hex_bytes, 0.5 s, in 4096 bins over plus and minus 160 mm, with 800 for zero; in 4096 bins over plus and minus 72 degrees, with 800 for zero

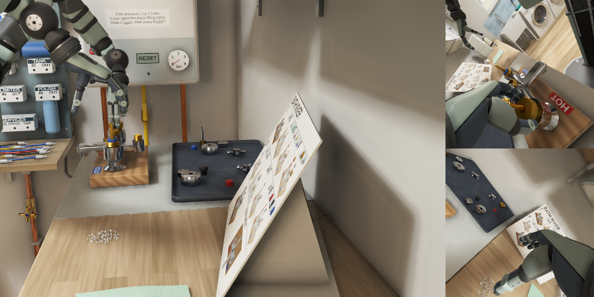R -257 184 1021, 0 100 0, 99 0 15, 81, tips 13 -10 103, 18 89 104, 3 90 105, -11 90 102. L -326 312 1474, 0 100 1, -14 -1 99, 45, tips 13 -10 104, 20 -67 105, 5 -67 105, -8 -35 48. Base. Camera 433, -1 26 97, 100 2 0

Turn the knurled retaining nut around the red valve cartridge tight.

7FC80180180080080000080080080080080080080080080080080080080180E7FC7FD80439C9387F57BA80080185380080083F80180180C84A800800800
